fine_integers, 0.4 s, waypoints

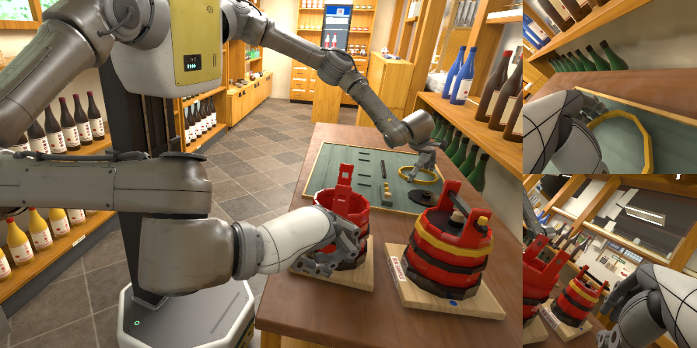R 603 -371 969, 46 47 -75, 53 53 66, 21, tips 16 32 134, 26 69 136, 7 69 136, -11 43 71. L 765 400 817, 0 1 -100, -38 -93 -1, 104, tips 8 17 129, 27 -121 130, 6 -122 130, -12 -122 127. Base. Camera 642 -734 1267, -36 83 -43, 91 42 4
60264,-37132,96947,10316,25098,9452,2063,1551,3222,13445,2616,6923,13591,726,6887,13570,-1084,4329,7141,76481,40031,81707,-30720,6047,3,10370,800,1695,12903,2670,-12078,12957,616,-12206,12969,-1187,-12192,12687,0,0,0

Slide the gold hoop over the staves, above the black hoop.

60302,-37094,96941,10318,25101,9449,2068,1537,3233,13443,2617,6931,13592,725,6891,13568,-1082,4329,7151,76522,40124,81898,-30694,6028,-14,10370,799,-3211,13221,2259,-9233,13557,632,-10568,13236,-988,-11094,12987,3,-2,-3
